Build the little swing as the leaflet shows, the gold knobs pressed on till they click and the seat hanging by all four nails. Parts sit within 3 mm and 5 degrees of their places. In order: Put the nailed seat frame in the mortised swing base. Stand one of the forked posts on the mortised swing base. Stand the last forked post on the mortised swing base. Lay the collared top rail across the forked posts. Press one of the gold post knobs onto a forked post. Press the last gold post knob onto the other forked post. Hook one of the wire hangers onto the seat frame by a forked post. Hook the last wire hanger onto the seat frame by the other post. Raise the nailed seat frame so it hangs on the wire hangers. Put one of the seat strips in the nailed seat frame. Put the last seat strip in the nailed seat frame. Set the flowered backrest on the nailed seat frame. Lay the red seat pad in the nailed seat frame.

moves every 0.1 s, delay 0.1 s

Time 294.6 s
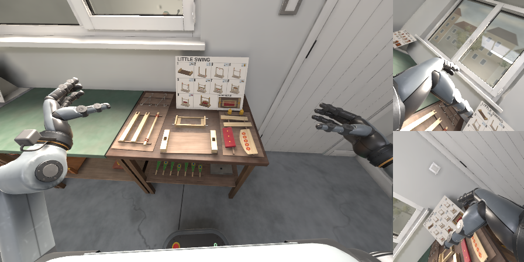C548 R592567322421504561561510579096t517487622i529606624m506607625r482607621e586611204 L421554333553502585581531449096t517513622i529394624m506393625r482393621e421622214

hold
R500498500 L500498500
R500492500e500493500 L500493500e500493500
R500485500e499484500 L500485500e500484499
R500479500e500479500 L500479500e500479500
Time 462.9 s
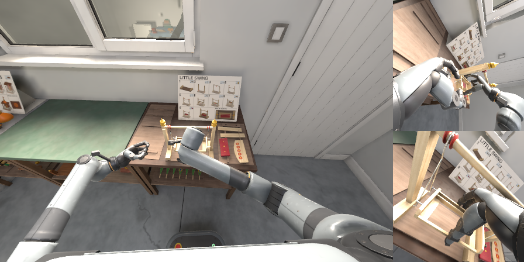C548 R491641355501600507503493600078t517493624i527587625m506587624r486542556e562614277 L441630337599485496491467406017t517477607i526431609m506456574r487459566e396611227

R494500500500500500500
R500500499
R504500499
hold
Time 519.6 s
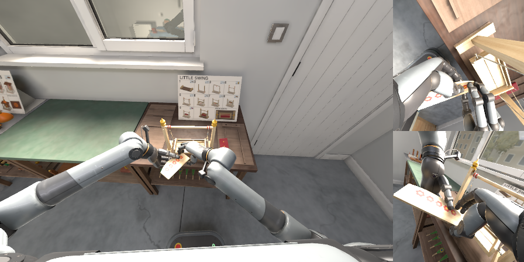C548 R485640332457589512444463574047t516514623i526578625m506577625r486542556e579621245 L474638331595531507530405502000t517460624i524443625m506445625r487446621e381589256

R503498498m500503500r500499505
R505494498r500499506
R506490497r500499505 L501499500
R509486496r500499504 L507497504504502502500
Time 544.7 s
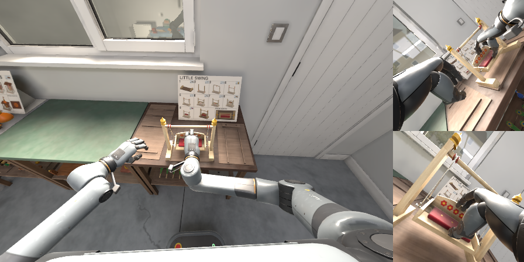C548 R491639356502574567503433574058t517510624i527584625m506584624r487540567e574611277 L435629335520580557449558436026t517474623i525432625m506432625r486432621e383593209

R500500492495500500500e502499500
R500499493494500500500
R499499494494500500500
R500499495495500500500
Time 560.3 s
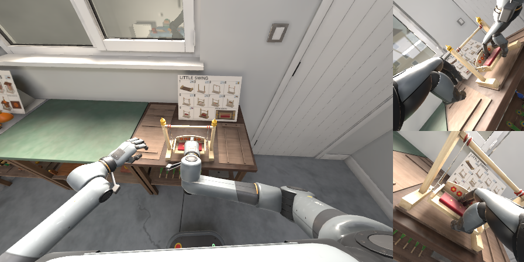C548 R491648344502595532504468595061t519529624i529606623m506607625r487540567e573613274 L435629335520580557449558436026t517474623i525432625m506432625r486432621e383593209

hold
Rm500498500
hold
Rm500499499
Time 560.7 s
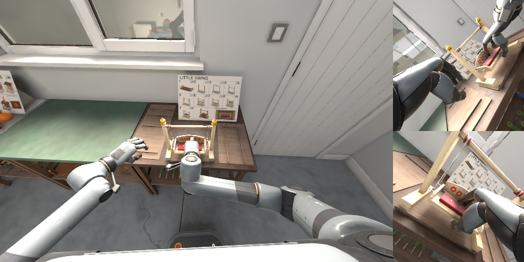C548 R491647344502595532504468595061t519529624i529606623m506607625r487540567e573613274 L435629335520580557449558436026t517474623i525432625m506432625r486432621e383593210

Rm500500498
Rt499495500
Rt501506500m500499500
Rm500498501
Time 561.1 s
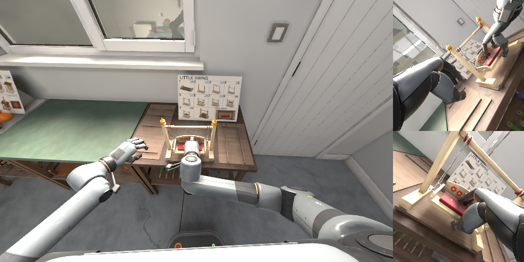C548 R491648344502595532504468595063t519528624i529607623m506608623r487540567e573613274 L435629335520580557449558436026t517474623i525432625m506432625r486432621e383593209

Rm500497502
Rt500503500m500495503
Ri500499501
Rt500503499m500495503
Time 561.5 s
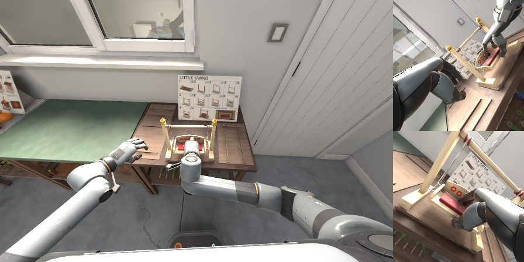C548 R491647344502595532504468595056t519534624i529606623m506607625r487540567e573613274 L435629335520580557449558436026t517474623i525432625m506432625r486432621e383593210

Rt500501499i500498501m500495502
Ri500497501m500495500
Ri500499500m500498499
Rm500500498
Ri500497501m500500498
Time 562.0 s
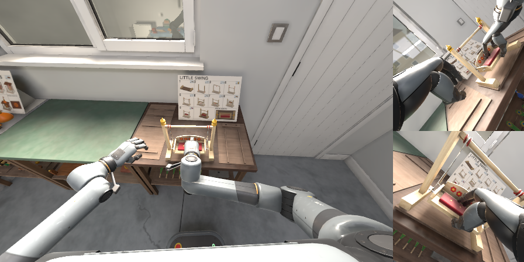C548 R491647344502595532504468595055t519534623i529605624m506607625r487540567e573613274 L435629335520580557449558436026t517474623i525432625m506432625r486432621e383593210

Ri500495502
Rm500499500
Rt499491500m500499502
Rt501508499i500497501
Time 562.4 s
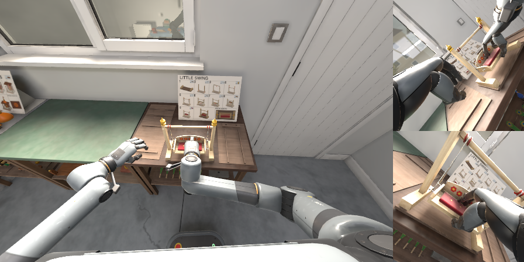C548 R491648344501595532504468595055t519534623i529604624m506607623r487540567e573613274 L435629335520580557449558436026t517474623i525432625m506432625r486432621e383593210

R501502500t502511499i500498501
Rt502510499i500501500m500500501
Rt502509499i500501500
Rt502511496i500501499m500497500
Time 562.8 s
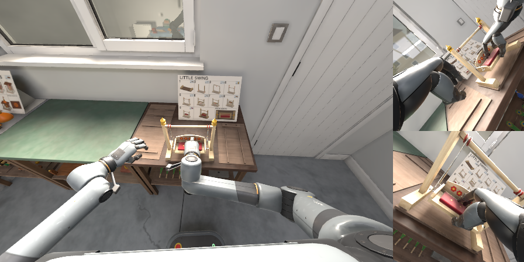C548 R491648344501595532504468595052t520539623i529606623m506609625r487540567e574613274 L435629335520580557449558436026t517474623i525432625m506432625r486432621e383593209

Rt501509497m500494500
Rt500504498
Rt500500499m500492501
Rt499496500i500503499m500492501
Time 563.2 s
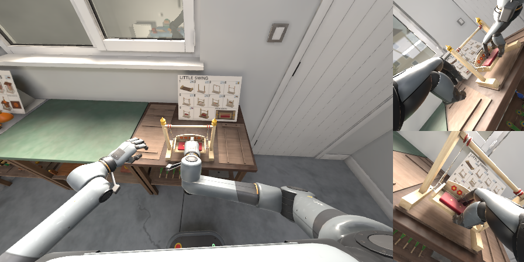C548 R491648344501595532504468595046t521544622i529605624m506607624r487540567e574613274 L435629335520580557449558436026t517474623i525432625m506432625r486432621e383593210

Rt499495500i501505498
Rm500494502
Rt500499499i500504498m500496502
Rt501504498i500501499m500499502
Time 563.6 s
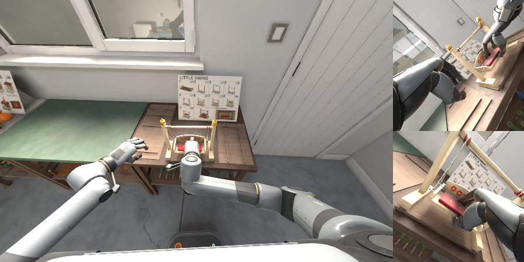C548 R491647344502595532504468595051t520539622i529607623m506604625r487540567e574613274 L435629335520580557449558436026t517474623i525432625m506432625r486432621e383593210

Rt500503500i500499500m500501501
Rt500501502m500502501
Ri500502499m500502500
Rt500499501i501505498m500502498
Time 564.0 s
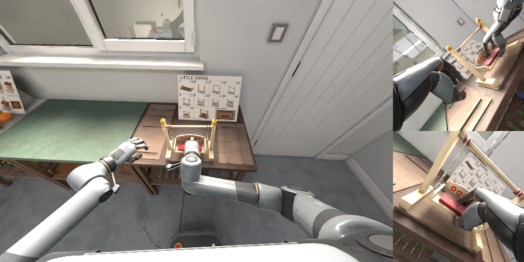C548 R491647344502595532504468595049t520541622i529604624m506607626r487540567e574613274 L435629335520580557449558436026t517474623i525432625m506432625r486432621e383593210

Rt500499501m500502498
Ri501505498m500501498
Ri501505498m500498499
Rt500499500m500495500
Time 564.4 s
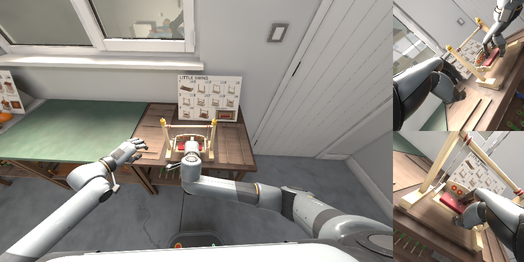C548 R491648344502595532504468595053t520540623i529608623m506610623r487540567e574613274 L435629335520580557449558436026t517474623i525432625m506432625r486432621e383593209

Ri500501499m500493502
Ri500497501m500495503
Ri500496502m500495503
Ri500495502m500495503
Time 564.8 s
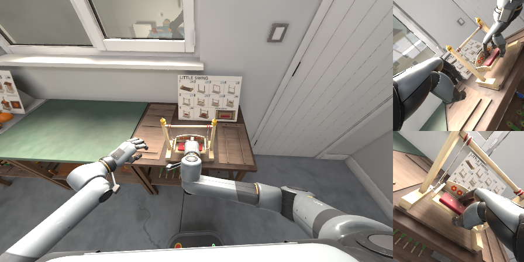C548 R491648344502595532504468595052t520539623i529609622m506606624r487540567e574613274 L435629335520580557449558436026t517474623i525432625m506432625r486432621e383593210

R500500498t500501500m500497503
R500497496i500499500m500498502e503498501
R501496496502500500500i500500501m500499500
R501495498506500500500i500499501m500502498
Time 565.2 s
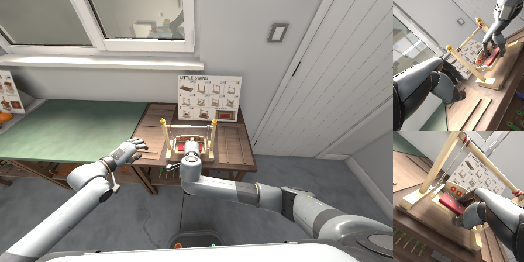C548 R491647343502595532504468595049t520540623i529605624m506605627r487540567e574613274 L435629335520580557449558436026t517474623i525432625m506432625r486432621e383593209

R501494499508500500500i500499500
R501495500508499500500t500499500i500501499
R501498501506499500500i500502499
R501499502504500500500i500498501
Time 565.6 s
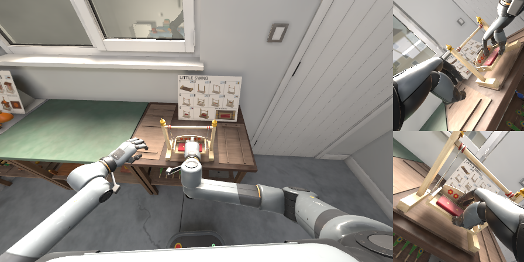C548 R491644343502590543503457590050t520539623i529605623m506607625r487540567e576613273 L435629335520580557449558436026t517474623i525432625m506432625r486432621e383593209

R501500502i500496502
Ri500498501
R500500501i500503499
hold
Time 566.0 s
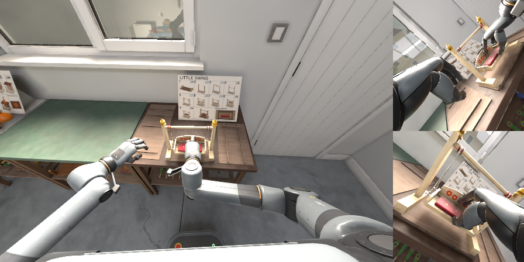C548 R492644344502589545503455589050t520539623i529603625m506607625r487540567e576613273 L435629335520580557449558436026t517474623i525432625m506432625r486432621e383593209

hold
hold
R500500501502500500500
R500500503503500500500
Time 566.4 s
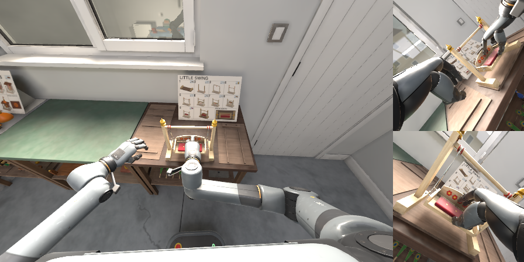C548 R492644344502589546503454589051t520539623i529605624m506607625r487540567e576613273 L435629335520580557449558436026t517474623i525432625m506432625r486432621e383593209

R500500505504500500500
R500501506504500500500
R500502506504500500500
R500502506504500500500
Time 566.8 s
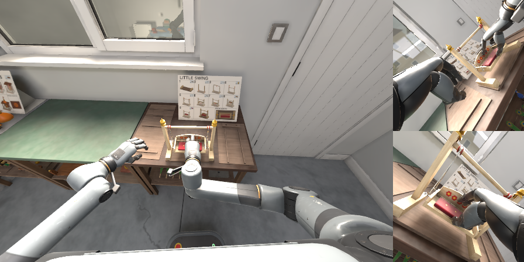C548 R492645347502586551503449586051t520539623i529605624m506607625r487540567e575612274 L435629335520580557449558436026t517474623i525432625m506432625r486432621e383593209

R500501506504500500500
R500501506504500500500
R500501505504500500500
R500501505503500500500
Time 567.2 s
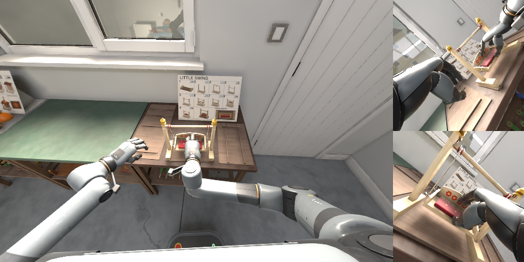C548 R492645350503583556503444583051t520539623i529605624m506607625r487540567e575612274 L435629335520580557449558436026t517474623i525432625m506432625r486432621e383593209

R500500504502500500500
R500500503502500500500
hold
R500500500
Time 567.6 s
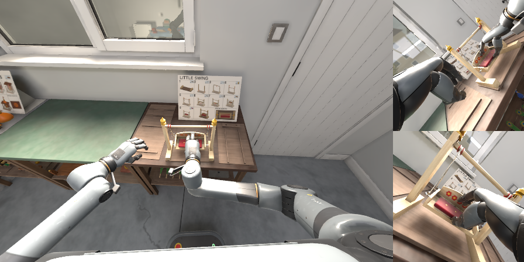C548 R492645351503581558503442581051t520539623i529605624m506607625r487540567e575612275 L435629335520580557449558436026t517474623i525432625m506432625r486432621e383593209

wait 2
R500501501501500500500
R500501502
R500501503501500500500
R501500503501500500500e501497504
